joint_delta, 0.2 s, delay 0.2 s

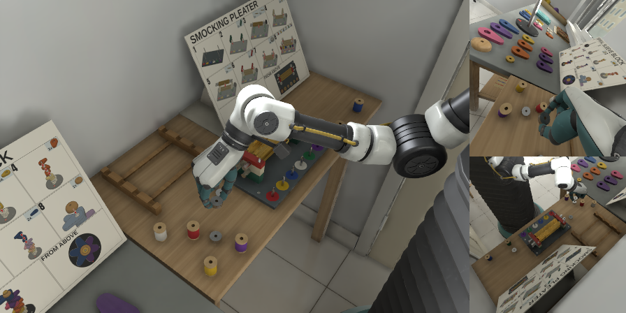R joints 23 5 86 27 -77 -36, 545 -199 92, 1 0 -100, 80 60 1, 11, tips 15 28 124, 15 64 125, 7 45 63, -10 42 56, -22 42 51. Torso joints 408. Base. Camera 538 357 789, -4 -70 -71, -100 2 3

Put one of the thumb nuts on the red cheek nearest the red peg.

R413665638654470554489t502518494i503483494m500500500r500500500l500500500 B500500500
